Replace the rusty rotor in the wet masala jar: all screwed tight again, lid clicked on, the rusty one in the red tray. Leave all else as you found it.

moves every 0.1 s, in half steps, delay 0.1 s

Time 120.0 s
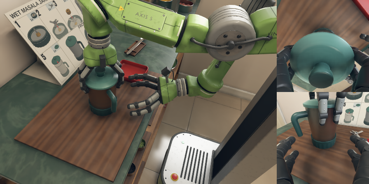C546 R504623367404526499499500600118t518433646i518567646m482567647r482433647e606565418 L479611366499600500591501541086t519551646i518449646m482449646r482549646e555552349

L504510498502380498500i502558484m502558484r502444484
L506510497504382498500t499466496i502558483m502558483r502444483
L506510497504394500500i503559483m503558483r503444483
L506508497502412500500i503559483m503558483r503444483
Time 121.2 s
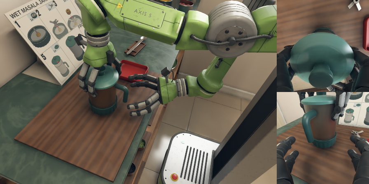C546 R504623366404526499498500600118t518433646i518567646m482567647r482433647e606565418 L479610366500600500567500574086t519551646i518449646m482449647r482549646e554549349

L502494500500624502500i503558483m503558483r503444483
L504496502500626500500i503558483m503558483r503444483
L502494502500626500500i503558483m503558483r503444483
L504496502498626500500i503558484m503558484r503444484
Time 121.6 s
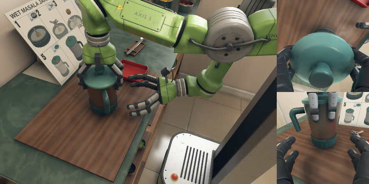C546 R504623366404526499499500600118t518433647i518567646m482567647r482433647e606565418 L479610366500600500600500494086t519551646i518449646m482449647r482549646e554552349

L502496502498624500500i503558484m503558484r503444484
L502496502500624500500i503558484m503558484r503444484
L502494500500626500500t498466496i503559483m503558483r503444483
L504496500500626500500i503559483m503558483r503444483
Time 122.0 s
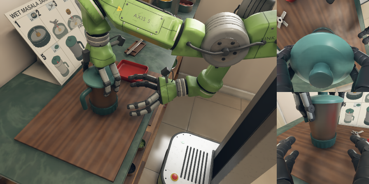C546 R504623366404526499498500600118t518433647i518567646m482567647r482433647e606565418 L479610366500600500558500419086t519551646i518448646m482449647r482549646e554556349

L504494502498626500500i503559483m503558483r503444483
L502494502500624500500i503559483m503558483r503444483
L504496502500624500500i503558483m503558483r503444483
L504496500500626502500i503558484m503558484r503444484
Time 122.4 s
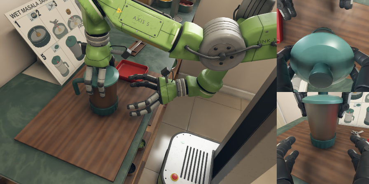C546 R504623366404526499498500600118t518433647i518567646m482567647r482433647e606565418 L479610366501600500473500404086t518551646i518449646m482449646r482549646e553559349

L502494502500626502500t499467497i503558484m503558484r503444484
L502494502498626500500i503558484m503558484r503445484
L502494502498626500500i503558484m503558484r503444484
L504496502500624500500i503558483m503558483r503444483
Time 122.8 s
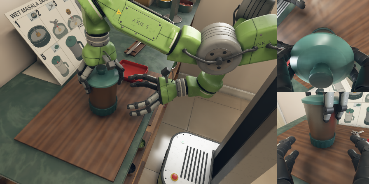C546 R504623366404526499498500600118t518433646i518567646m482567647r482433647e606565418 L479609366500600500408500462086t518551646i518449646m482449647r482549646e553562349

L504496502500624500500t499466496i503558483m503558483r503444483
L504496502500622502500i503558483m503558483r503444483
L502498502500612502500i503558483m503558483r503444483
L502502500500592500500i503558484m503558484r503444484
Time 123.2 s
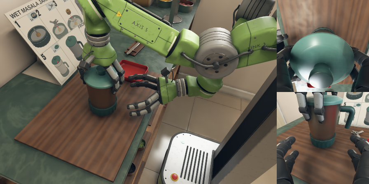C546 R504623366404526499498500600118t518433647i518567646m482567647r482433647e606565418 L479610366500600500411500547086t518551646i518449646m482449646r482549646e552565350

L502510500500554500500i503558484m503558484r503445484
L504516502500520500500t499467497i503558484m503557484r503445484
L504512502i503558484m503558484r503445484
Li503558484m503558484r503445484
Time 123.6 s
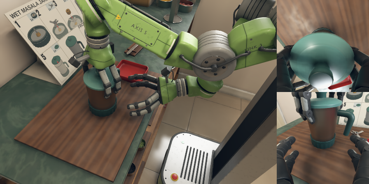C546 R504622366404526499498500600118t518433646i518567646m482567647r482433647e606565418 L479611366500600500432500573086t518551646i518448646m482449646r482549646e552567350

Li503558484m503557484r503445484
Li503558484m503557484r503445484
Li503558484m503558484r503445484
Li503558484m503558484r503444484
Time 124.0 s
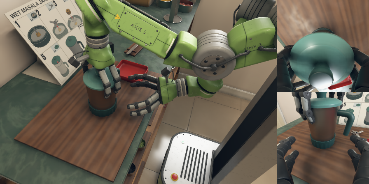C546 R504623366404526499498500600118t518433646i518567646m482567647r482433647e606565418 L478611366500600499432501573086t518551646i518448646m482449646r482549646e551567350

Li503558484m503558484r503444484
R500498500 Li503558484m503558484r503444484
Lt499466496i503558483m503558483r503444483
Li503558483m503558483r503444483
Li503558483m503558483r503444483
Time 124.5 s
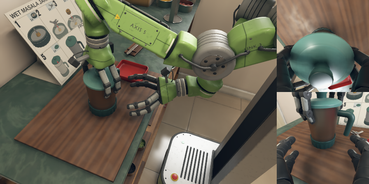C546 R504623366404526499498500600118t518433647i518567646m482567647r482433647e606565418 L478611366500600499432501573086t518551646i518448646m482449646r482549646e551567350

Li503558484m503558484r503444484
L506510501502480502500t499467497i503558484m503558484r503445484
L506510501502446502500i503558484m503558484r503445484
L508510501500412502500i503558484m503558484r503445484
L508510501500388502500i503558483m503558483r503444483
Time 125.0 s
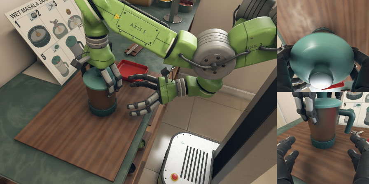C546 R504623366404526499498500600118t518433646i518567646m482567647r482433647e606565418 L478611366501600500417501555086t518551646i518448646m482449646r482549646e551566350

L508510501500376502500t499466496i503559483m503558483r503444483
L508510499500372502500i503559483m503558483r503444483
L508510499500372502500i503558483m503558483r503444483
L506510501500372502500i503558483m503558483r503444483
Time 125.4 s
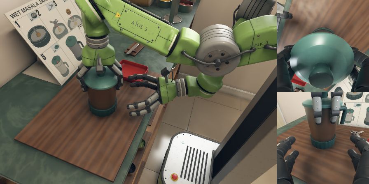C546 R504623366404526499498500600118t518433646i518567646m482567647r482433647e606565418 L478611366500600500403500474086t519551646i518449646m482449646r482549646e552563350

L506510501498370500500i503558484m503558484r503444484
L506510501498370500500t499467497i503558484m503557484r503445484
L506510501498372500500i503558484m503557484r503445484e508496499
L506510501500372500500i503558484m503557484r503444484
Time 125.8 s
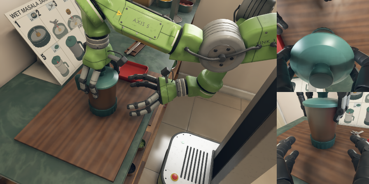C546 R504622366404526499498500600118t518433646i518567646m482567647r482433647e606565418 L478611366499600501460500408086t519551646i518449646m482449646r482549646e553560349

L506510501500372498500i503558484m503558484r503444484
L506510503500370498500i503558484m503558484r503444484
L506510501498370498500t499466496i503558483m503558483r503444483
L504510502498372496500i503559483m503558483r503444483
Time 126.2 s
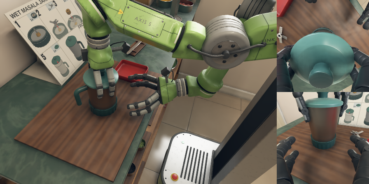C546 R504622366404526499499500600118t518433647i518567646m482567647r482433647e606565418 L479611366499600501547502412086t519551646i518449646m482449646r482549646e554557349

L504510500500372496500i503559483m503558483r503444483
L504510500500372498500i503558483m503558483r503444483
L506510497500372498500i503558484m503558484r503444484
L506510497502372496500t499467497i503558484m503557484r503444484e498488500
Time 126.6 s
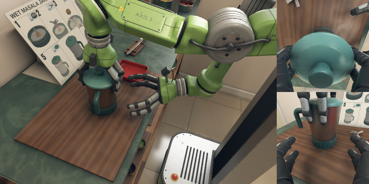C546 R504622366404526499499500600118t518433647i518567646m482567647r482433647e606565418 L478611366498600500598502481086t519551646i518449646m482449646r482549646e554553349

L506510497502370498500i503558484m503557484r503445484e498494498
L506510497502370498500i503558484m503557484r503445484e500490500
L506510497502372498500i503558484m503558484r503444484
L506510497502372498500i503558484m503558484r503444484
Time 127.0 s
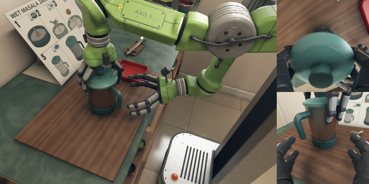C546 R504622366404526499499500600118t518433646i518567646m482567647r482433647e605565418 L478611366499600499576501565086t519551646i518449646m482449646r482549646e554550349

L508510497502380498500t499466496i503558483m503558483r503444483
L508510499502392500500i503559483m503558483r503444483
L508504499502422500500i503559483m503558483r503444483
L508490499502460500500i503558483m503558483r503444483e504504498
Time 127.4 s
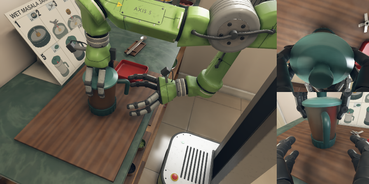C546 R504623366404526499498500600118t518433646i518567646m482567647r482433647e605564417 L478611366499600499507501600086t519551646i518449646m482449646r482549646e554546349

L506472497502494500500i503558484m503558484r503444484e502508498
Re502502502 L504450500500514500500t499467497i503558484m503557484r503444484e500506500
L504442502500536500500i503558484m503557484r503444484e494496501
L504448502500560500500i503558483m503558483r503444483
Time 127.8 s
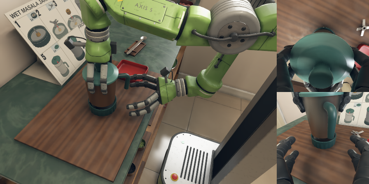C546 R504623366404527499498500600118t518433646i518567646m482567647r482433647e606565418 L479604366499600500505500600086t519551646i518449646m482449647r482549646e555547349

L504462502500560500500t499466496i503558483m503558483r503444483
L502480502500534500500i503558483m503558483r503444483
L502494502500510498500i503558483m503558483r503444483
Li503558484m503558484r503444484
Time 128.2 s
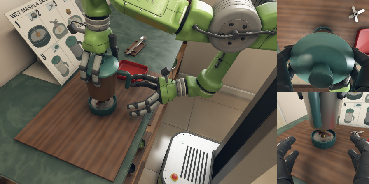C546 R504622366404526499498500600118t518433646i518567646m482567647r482433647e606565418 L479598366499600500537500593086t519551646i518449646m482449646r482549646e554546349

Lt499467497i503558484m503557484r503445484
L504490500500504500500i503558484m503557484r503445484
L504478500500512500500i503558484m503557484r503445484
L499472488500526500500i503558484m503557484r503444484
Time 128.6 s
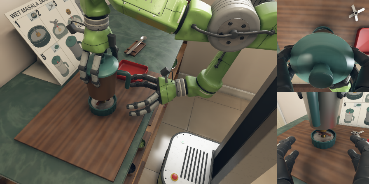C546 R504623366404526499499500600118t518433646i518567646m482567647r482433647e606565418 L479598366500600500539500592086t519551646i518449646m482449647r482549646e554545349

L492476469500544500500i503558483m503558483r503444483
L484492443500556500500t499466496i503558483m503558483r503444483
L477518422500560500500i503558483m503558483r503444483
L473536406500562500500i503558483m503558483r503444483
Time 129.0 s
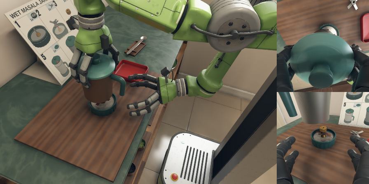C546 R504622366404526499498500600118t518433646i518567646m482567647r482433647e606565418 L476595358500600500566500575086t519551646i518449646m482449646r482549646e552545348

L473544400498562500500i503558484m503557484r503444484
R502500500 L473544400498562502500t499467497i503558484m503557484r503445484
R498500502 L473544402498562502500i503558484m503557484r503445484
R484506502 L476544414498560502500i503558484m503557484r503445484
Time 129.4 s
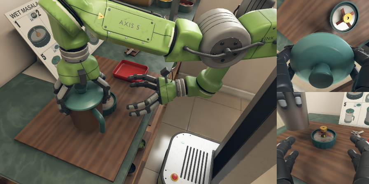C546 R504623366404526499498500600118t518433647i518567646m482567647r482433647e606565418 L470605337501600501592499540086t519551646i518449646m482449647r482549646e547551342

R462516502 L482548434498552502500i503558484m503557484r503444484
R440528505 L489548459498538502500i503558484m503558484r503444484
R424532505 L496542480498522502500t499466496i503558483m503558483r503444483
R424530505 L500528496i503558483m503558483r503444483
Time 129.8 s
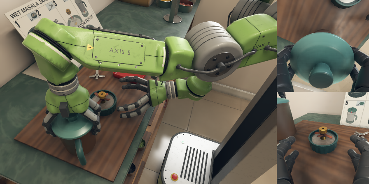C546 R494627366403526499499500600118t518433647i518567646m482567647r482433647e600566414 L466615325500600500600500508086t519551646i518449646m482449647r482549646e543556336

R434522503 L504518502500502500500i503559483m503558483r503444483
R454514503 L504506504i503558483m503558483r503444483
R472506501 Li503558484m503557484r503444484
R488504501 Lt499467497i504558484m504557484r504445484
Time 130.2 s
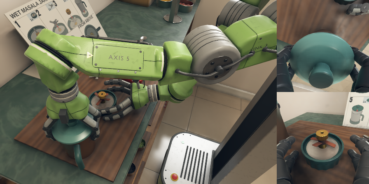C546 R481631367403526499499500600118t518433647i518567646m482567647r482433647e589567408 L466618325500600500600500505086t519551646i518449646m482449646r482549646e543557336

L504500502500500500500i504558484m504557484r504445484
Li504558484m504557484r504445484
R502498500 Li504558484m504557484r504445484
Li504558484m504557484r504444484
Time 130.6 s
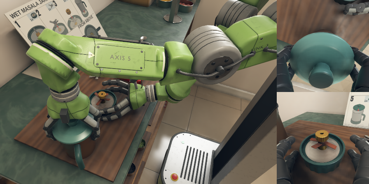C546 R480632367404526499499500600118t518433647i518567646m482567647r482433647e587567407 L466618325500600500600500505086t519551646i518449646m482449646r482549646e543558336

Li504558484m504558484r504444484
Rt500506500i500494500m500495500r500505500 Lt499483500i502532497m502531497r502470497
Rt500512500i500488500m500490500r500511500 Lt500499500i500500501m500500501r500500501
Rt500512500i500488500m500489500r500512500 Lt500501500i500499500m500499500r500501500
Rt500508500i500488500m500489500r500511500 Lt500501500i500499500m500499500r500501500
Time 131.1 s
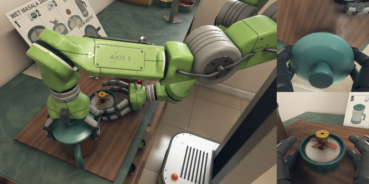C546 R480632367404526499498500600107t518438647i518562646m482562647r482438647e586567406 L466618325500600500600500505088t519552646i518447646m482448647r482550647e543558336

Rt500505500i500489500m500489500r500512500 Lt500501500i500499500m500499500r500501500
Rt500504500i500494500m500501500r500499500 Lt500502500i500499500m500499500r500502500
Rt500505500i500495500r500498500 Lt500508500i500493500m500493500r500510500
Rt500504500i500499500m500499500r500501500 Lt500514500i500487500m500486500r500515500
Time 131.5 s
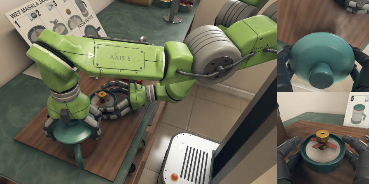C546 R480632366404526499498500600085t518448647i518548646m482556647r482444646e586567406 L466619325500600500600500505094t519555646i518445646m482445646r482552647e543558336

Rt500507501i500480499m500478500r500522500 Lt500519499i500486500m500485500r500516500
Rt500527497i500454488m500450491r500551491 Lt500511500i500491500m500491500
Rt500545488i500436470m500428474r500572474 Lt500503500
Rt500543484i500446467m500424467r500577467 Lt500497501
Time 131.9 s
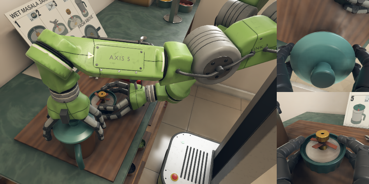C546 R480632367404526499498500600056t518458647i518531645m482554647r482446646e586567406 L466619325500600500600500505126t519573646i518430646m482430646r482569647e543558336

Rt500482502i500528506m500488500r500516500 L502492502
Rt500469504i500542506m500493500r500514500 L502486502
Rt500464503i500549504m500492500r500516500 L502472500
Rt500484501i500525501m500489500r500518500 L504458500
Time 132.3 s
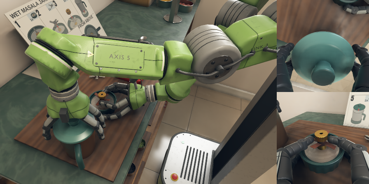C546 R480632367404527499498500600046t518466646i518528645m482553646r482444646e586567406 L466617325500600500600500505125t519570647i518430647m482430647r482570647e543557336

Rt500499500i500502500m500486501r500519500 L504446502
Rt500506501i500492501m500484501r500520500 L504444502
Rt500505500i500492500m500483500r500522500 L502450502
Ri500496500m500480500r500523500 L502464502
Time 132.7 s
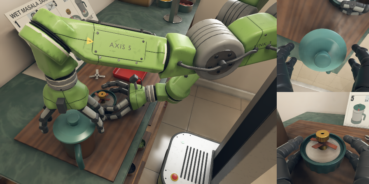C546 R480632366404526499498500600083t518451647i518550646m482555646r482446646e586567406 L466608325500600500600500505124t519570647i518430647m482430647r482570647e543553336

Rm500479500r500524500 L502480502
Rm500477500r500526499
Rm500475499r500527499
Rm500473499r500528498
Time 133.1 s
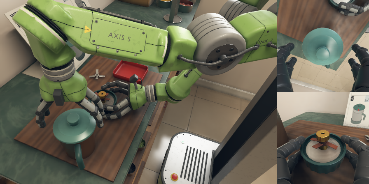C546 R480632367404526499498500600076t518454647i518546646m482555646r482446646e586567406 L466603325500600500600500505124t519570647i518430647m482430647r482570647e542551336

Rm500472499r500530498
Rm500470498r500531498
Rm500469498r500532497
Rm500467497r500534497
Rm500465497r500535497
Rm500464497r500536496
Rm500462496r500538496
Rm500461495r500539495 L502492502t500496500i500505500m500504500r500496500
Rm500459495r500540495 L502484502500502500500t500490500i500510500m500510500r500490500
Rm500458494r500541494 L505476509500512500500t500488500i500512500m500512500r500489500
Rm500457494r500543494 L507474523500528500500t500491500i500511500m500511500r500489500
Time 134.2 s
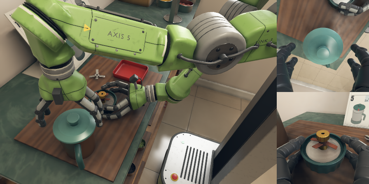C546 R480632367404526499498500600076t518454647i518546646m482555646r482447646e587567407 L466602325500600500600500505115t519566647i518435647m482434647r482566647e542550336

Rm500455493r500544493 L508480539500546500500t500494500i500512500m500511500r500489500
Rm500454493r500545493 L510496553500564500500t500496500i500512500m500512500r500489500
Rm500453492r500546492 L511508565500576500500t500495500i500512500m500511500r500489500
Rm500452492 L512512571500580500500t500493500i500512500m500511500r500489500
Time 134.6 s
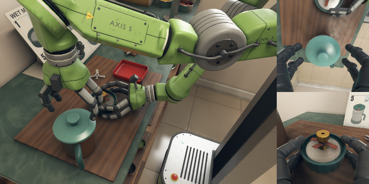C546 R480632367404526499498500600076t518454647i518546646m482554646r482447646e587567407 L467599332500600500597500475091t519556647i518449647m482448647r482552647e543550339

L514514573500582500500t500492500i500512500m500512500r500489500
L514514573500582500500t500491500i500512500m500512500r500489500
L515514575500582500500t500491500i500512500m500512500r500488500
L516512575500580500500t500491500i500511500m500512500r500488500
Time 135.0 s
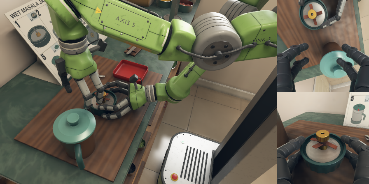C546 R480632367404526499499500600076t518454647i518546646m482554646r482447646e586567406 L469602346500600500567500426068t519547647i518463647m482462647r482540647e545554344

L518516574500580500500t500491500i500505500m500505500r500490500
L518518572502582500500t500488500i500505500m500506500r500494500
Rr500547492 L517524562502582500500t500488500r500496500
L513532545502578500500t500491498i500515496m500515496r500486496
